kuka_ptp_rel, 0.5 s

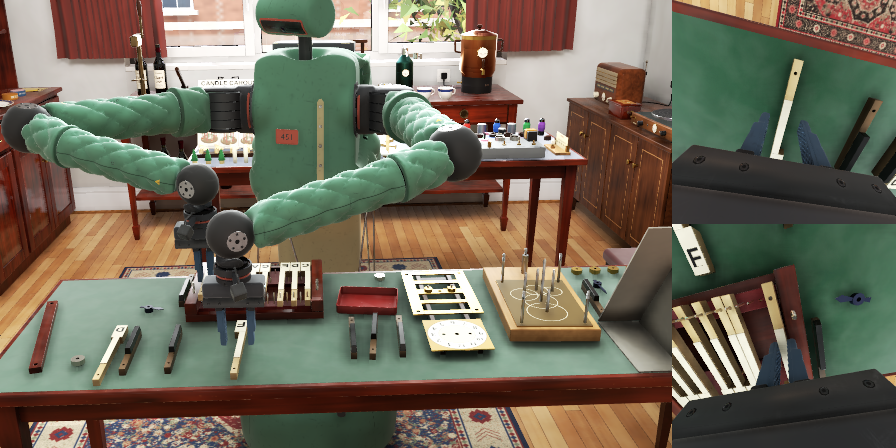R joints 96 46 -102 118 89 -81 -115, 669 -147 869, 0 0 -100, 14 -99 0, 11. L joints 92 19 -101 79 -86 80 67, 887 -25 842, 0 0 -100, 12 -99 0, 40. Torso joints 571. Base. Camera 2026 288 1490, -93 -10 -34, -10 99 -1

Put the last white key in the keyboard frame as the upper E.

R: PTP_REL {A1 -0.56, A2 -0.12, A3 -0.28, A4 0.05, A5 -1.08, A6 0.41, A7 0.32}
R: GRIP(0.0)
